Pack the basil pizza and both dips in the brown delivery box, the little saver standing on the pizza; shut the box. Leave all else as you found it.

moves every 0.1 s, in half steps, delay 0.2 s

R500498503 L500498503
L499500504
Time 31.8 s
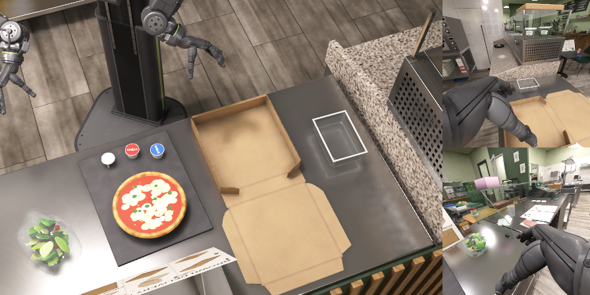C558 R359881520546566441423497436081t513490603i518589604m503590605r489590602l476588586e293844599 L496850527528578445411500455080t513510603i518411604m503411605r489410602l476412586e496768585

L495508507500496507500
L486524512502490518500e510508492
L474540516503484531500e517514490
L460556523502476546500e522520489
R499500502 L442566530505466559500e531528487
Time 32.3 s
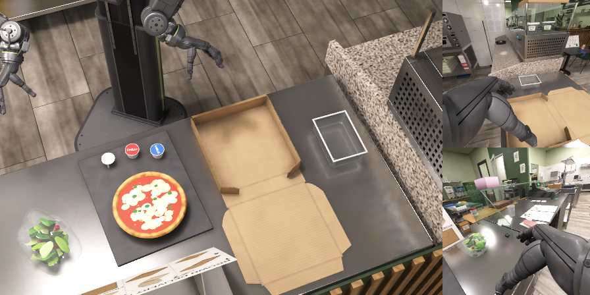C558 R359881520546567441423497436081t513490603i518589604m503590605r489590602l476588586e293844598 L495852528525580446412494452080t513510603i518411604m503411605r489410602l476412586e497768585

L422572538508456572500e538534485
L400572542510444583500e544544482
L378564542513432592500e550552481
L355548535518418600500e555562480
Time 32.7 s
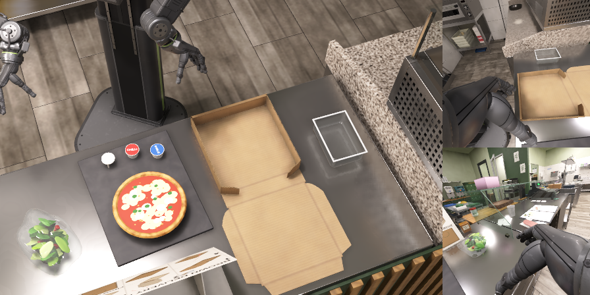C558 R359881520546567441423497436081t513490603i518589604m503590605r489590602l476588586e293844599 L483864533505587452432467434080t513510603i518411604m503410605r490410602l476412586e501773583

L340524527526406606500e560572481
L331496511534394609500e561582482
L336466490545384610500e560590484
L350440466560374610500e558600487
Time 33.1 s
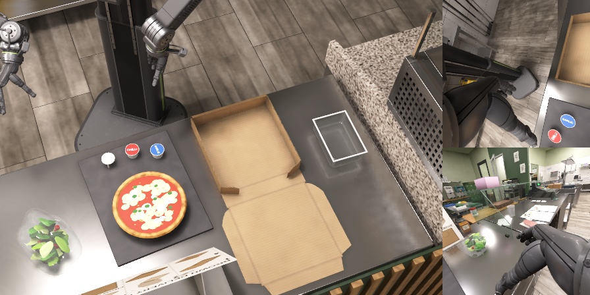C558 R359882520546567441423497436081t513490603i518589604m503590605r489590602l476588586e293844599 L457872539475586456500455411080t513510603i518411604m503410605r490410602l476412586e510782579

L373420440574370608500e555608487
L405414416589368604500e551616490
L442420398604370600500e545622492
L479438387619374595500e538624498
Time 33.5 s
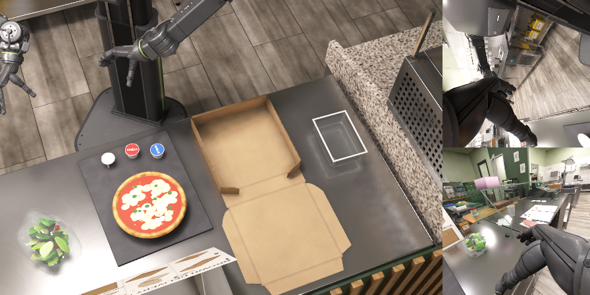C558 R359882520546567441423497436081t513490603i518589604m503590605r489590602l476588586e293844599 L430862532454579459577513438080t513510603i518411604m503410605r490410602l476412586e519797576

L509464386631382592500e528628498
L529496396639394588500
L540528415647406583500
L538554439650420578500e504624508
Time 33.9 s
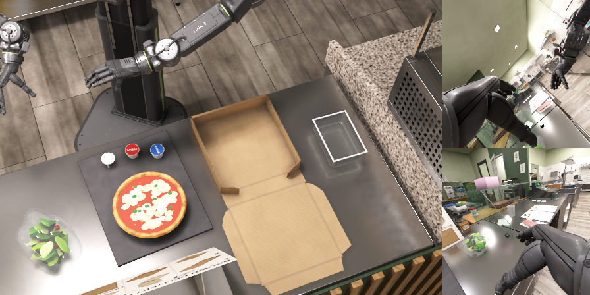C558 R359881520546567441423497436081t513490603i518589604m503590605r489590602l476588586e293844599 L426851513436572475564569534080t513510603i518411604m503410605r490410602l476412586e525816575

L529570466648434574500e498618510
L515578493646450571500e492616514
L503576517639464566500e489604516
L491566533631476560500e484594516
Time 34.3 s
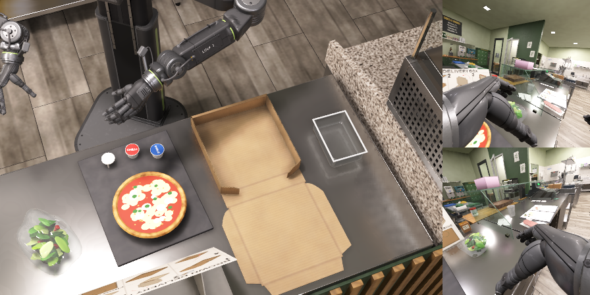C558 R359882520546567441423497436081t513490603i518589604m503590605r489590602l476588586e293844599 L431860503412548497506519598080t513510603i518411604m503410605r490410602l476412586e527836576

L482550543619486554500e482580515
L477536550605494549500e481568513
L474522550589500543500e481560513
L477512547577504537500e483550510
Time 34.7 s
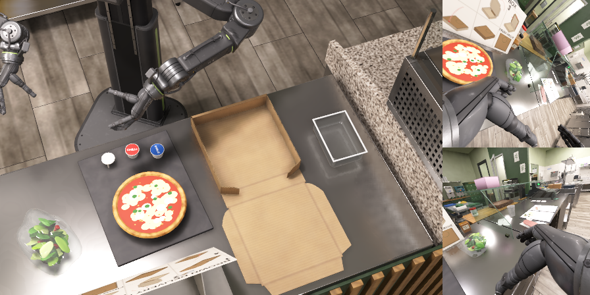C558 R359881520546567441423497436081t513490603i518589604m503590605r489590602l476588586e293844599 L429870508401509507500442582080t513510603i518411604m503410605r490410602l476412586e525853579

L481504541560506530500
L487498530544506524500
L491496520529506515500
L495496511514504508500
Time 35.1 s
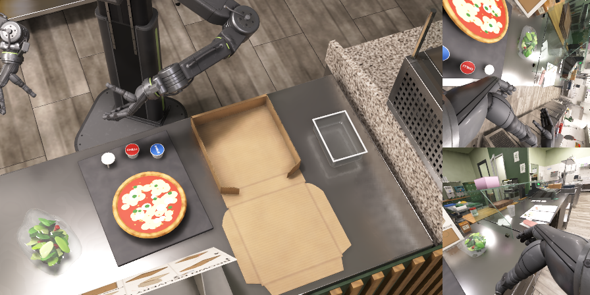C558 R359882520546567441423497436081t513490603i518589604m503590605r489590602l476588586e293844599 L426872516402484507518414548080t513510603i518411604m503410605r490410602l476412586e522862582

L497498508
hold
hold
hold
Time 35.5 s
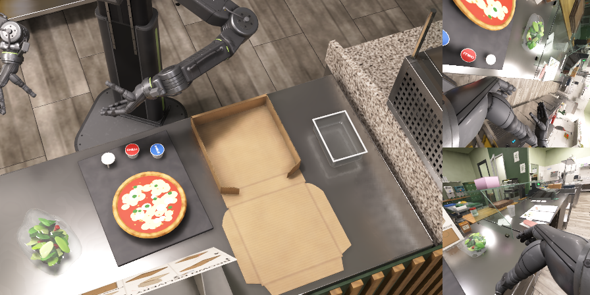C558 R359882520546567441423497436081t513490603i518589604m503590605r489590602l476588586e293844599 L425871517403478507523411539080t513510603i518411604m503410605r490410602l476412586e521865582

hold
hold
L499498504
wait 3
R500500503
R500510503e500510500 L500508503e497514500
R500524503e500524500 L500524503e497530500
R498534503e500536500 L499534504e498540499
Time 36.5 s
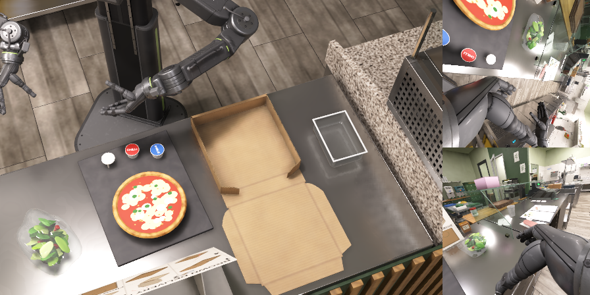C558 R359882520546567441423497436081t513490603i518589604m503590605r489590602l476588586e293844599 L425871518403478507523411539080t513510603i518411604m503410605r490410602l476412586e521864582

R498532503e500534500 L498532503e500536497
R499518502
L500506503
hold
